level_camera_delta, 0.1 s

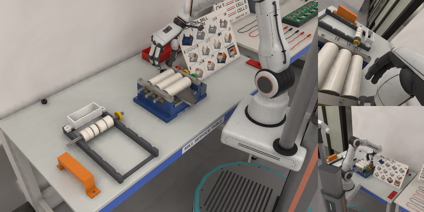R 20 813 1338, -9 99 -6, -86 -11 -50, 46, tips 26 30 178, 34 97 178, 9 97 178, -14 57 94, -31 56 84. Base. Camera 1762, 0 63 78, 100 0 0

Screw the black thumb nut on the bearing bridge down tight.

R483500514500500501491t495509498i500500500m500500500r500500499l501500500 B500500500
